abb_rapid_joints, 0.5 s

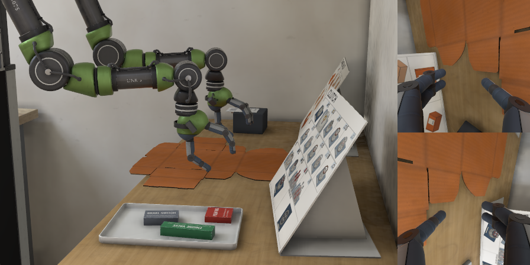R joints -17 16 76 0 -95 5, 627 -62 946, 60 13 -79, 77 16 62, 65, tips 0 -42 146, 12 41 146, -12 41 146. L joints 13 14 79 -1 -95 -25, 625 312 946, 61 -13 -79, -77 16 -62, 65, tips 0 42 145, 12 -41 147, -12 -41 147. Torso joints 795. Base. Camera 904 -1536 1367, -21 95 -23, 98 22 -1
T_ROB_R: MoveAbsJ [-16.9,16.4,76.3,0.3,-94.6,4.9], vmax, fine, tool0;
T_ROB_R: g_MoveTo 65.5;
T_ROB_R: Set_thumb [0.0,-41.8,145.6];
T_ROB_R: Set_index [11.5,40.7,146.5];
T_ROB_R: Set_middle [-11.5,40.7,146.5];
T_ROB_L: MoveAbsJ [13.2,14.5,78.9,-0.8,-94.9,-25.2], vmax, fine, tool0;
T_ROB_L: g_MoveTo 65.3;
T_ROB_L: Set_thumb [0.0,41.6,145.5];
T_ROB_L: Set_index [11.5,-40.8,146.7];
T_ROB_L: Set_middle [-11.5,-40.8,146.7];
Set_torso [795.4];
Set_base [0.0,0.0,0.0];

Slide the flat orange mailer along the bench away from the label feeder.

T_ROB_R: MoveAbsJ [-17.0,16.7,73.2,0.3,-91.7,5.0], vmax, fine, tool0;
T_ROB_R: g_MoveTo 66.1;
T_ROB_R: Set_thumb [0.0,-41.4,145.3];
T_ROB_R: Set_index [11.5,41.1,146.5];
T_ROB_R: Set_middle [-11.5,41.1,146.5];
T_ROB_L: MoveAbsJ [13.3,14.8,75.7,-0.8,-92.0,-25.2], vmax, fine, tool0;
T_ROB_L: g_MoveTo 65.8;
T_ROB_L: Set_thumb [0.0,41.8,145.5];
T_ROB_L: Set_index [11.5,-40.4,146.4];
T_ROB_L: Set_middle [-11.5,-40.4,146.4];
Set_base [-0.1,0.2,0.0];
